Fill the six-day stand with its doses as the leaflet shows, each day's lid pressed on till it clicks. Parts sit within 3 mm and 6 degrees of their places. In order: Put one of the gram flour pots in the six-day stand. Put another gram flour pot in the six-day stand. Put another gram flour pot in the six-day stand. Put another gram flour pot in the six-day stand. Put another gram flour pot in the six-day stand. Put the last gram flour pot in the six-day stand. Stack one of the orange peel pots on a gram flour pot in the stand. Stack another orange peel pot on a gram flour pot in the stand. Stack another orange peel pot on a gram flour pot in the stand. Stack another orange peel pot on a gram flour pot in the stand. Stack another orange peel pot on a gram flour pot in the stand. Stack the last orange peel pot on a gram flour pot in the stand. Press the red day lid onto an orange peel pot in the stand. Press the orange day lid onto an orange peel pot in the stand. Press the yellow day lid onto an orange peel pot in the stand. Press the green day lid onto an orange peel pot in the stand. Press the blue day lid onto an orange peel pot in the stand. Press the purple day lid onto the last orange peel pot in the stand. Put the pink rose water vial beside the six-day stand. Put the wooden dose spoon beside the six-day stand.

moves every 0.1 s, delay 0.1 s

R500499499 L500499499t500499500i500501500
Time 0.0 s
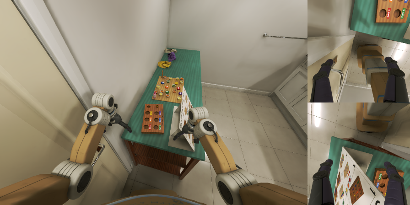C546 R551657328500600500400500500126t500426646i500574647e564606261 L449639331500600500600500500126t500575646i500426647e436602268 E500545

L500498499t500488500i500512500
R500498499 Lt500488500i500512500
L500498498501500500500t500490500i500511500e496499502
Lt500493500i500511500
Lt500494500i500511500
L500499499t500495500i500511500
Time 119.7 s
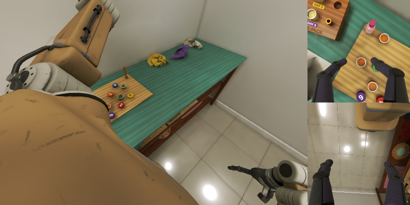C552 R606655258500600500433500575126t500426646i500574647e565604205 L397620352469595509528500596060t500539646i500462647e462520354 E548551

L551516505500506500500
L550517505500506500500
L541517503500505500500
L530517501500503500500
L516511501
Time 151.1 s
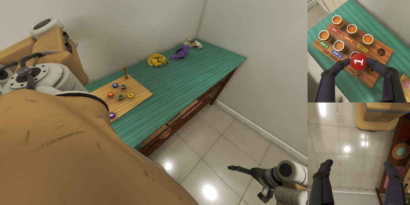C552 R607655258500600500433500575126t500426646i500574647e566604205 L341619322452588501502500600036t500526646i500473646e418537347 E548551

L451499477501497500500
L451499476501497501500
L450500476501497501500
L453502477501497501500
L460505480
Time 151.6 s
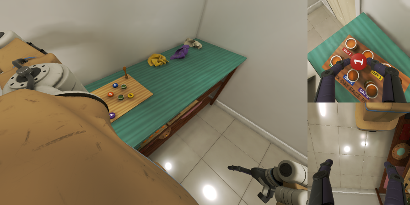C552 R607655258500600500433500575126t500426646i500574647e566604205 L314620310453588498496500600036t500526646i500473646e396540327 E548551

L470507486501498501500
L484505493
L495501498
hold
hold
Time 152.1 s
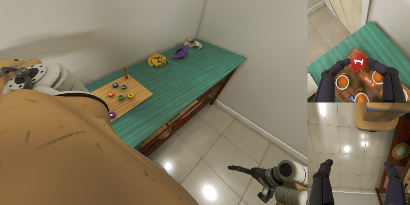C552 R607655258500600500433500575126t500426646i500574647e566604205 L301623304453588497493500600036t500526646i500473646e386544308 E548551

hold
hold
hold
L502499499
hold
hold
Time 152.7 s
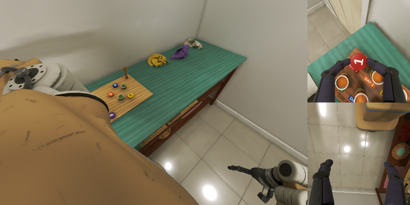C552 R607655258500600500433500575126t500426646i500574647e566604205 L301623304452588497493500600036t500526646i500473646e387544308 E548551

hold
L500507500t500488497i500518495
L500515501t500481494i500527490
L500516500t500480493i500529489
L501511499t500480493i500530489
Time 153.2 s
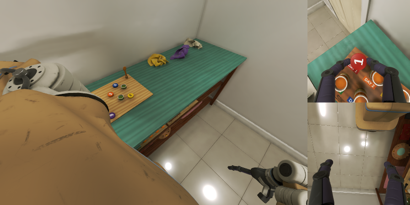C552 R607655258500600500433500575126t500426646i500574647e566604205 L301626304452588497493500600035t500526646i500474646e386546307 E548551

L501506498
L501501499
hold
hold
L500503499
